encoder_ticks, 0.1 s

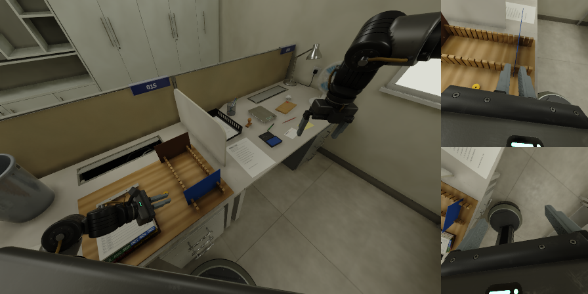R joints 125 28 -126 90 -72 31 147, 569 -286 428, 0 0 -100, 0 -100 0, 110. L joints -22 25 24 134 -68 -19 37, 366 265 189, 64 -56 -53, -71 -70 -12, 16. Torso joints 830. Base. Camera 130 10 776, 69 8 -72, 12 -99 0
3473,2366,612,3076,1228,2395,3724,110,1798,2335,2315,3570,1277,1834,2473,16,830,0,0,2048

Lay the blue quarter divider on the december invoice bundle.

3473,2368,612,3077,1229,2395,3724,110,1874,2329,2239,3511,1264,1810,2518,16,830,0,0,2048
